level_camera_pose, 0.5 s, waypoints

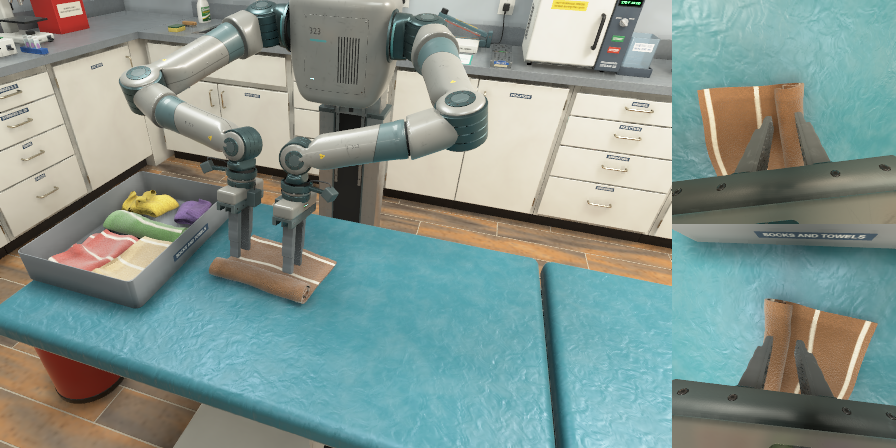R -217 652 851, -8 98 -18, 35 19 92, 34. L -85 651 795, -6 98 -18, -36 -19 -91, 34. Base. Camera 724, 1 56 83, 100 -3 0
R446663463492598482535519592034 L479663449494598482464481409034 B500500500

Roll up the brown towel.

R443666454506598517536482592034 L475665440507598518464519409034
